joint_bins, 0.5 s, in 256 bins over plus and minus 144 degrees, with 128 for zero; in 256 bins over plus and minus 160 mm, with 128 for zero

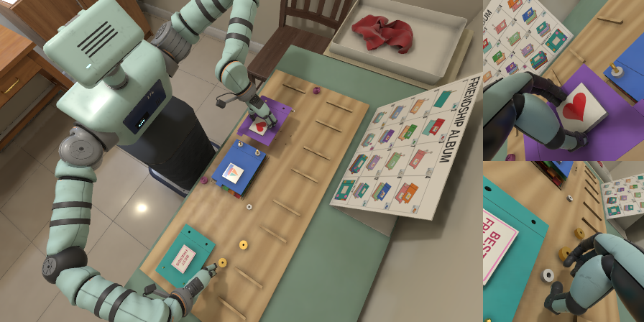R joints 75 76 -50 73 145 -88 -39, 614 -339 815, 0 0 -100, 27 96 0, 15, tips 14 20 90, 14 59 92, 5 36 62. L joints 138 77 -112 134 87 -74 113, 513 167 881, 1 0 -100, -100 0 -1, 51, tips 13 -8 104, 18 -71 105, 4 -72 105. Torso joints 102. Base. Camera 739 -164 1551, -29 24 -93, 84 53 -13

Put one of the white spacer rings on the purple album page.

128 128 128 128 128 128 128 47 128 128 128 128 128 128 128 128 128 129 129 128 130 128 127 130 114 128 128 128 128 128 128 128 128 128 128 128 128 128
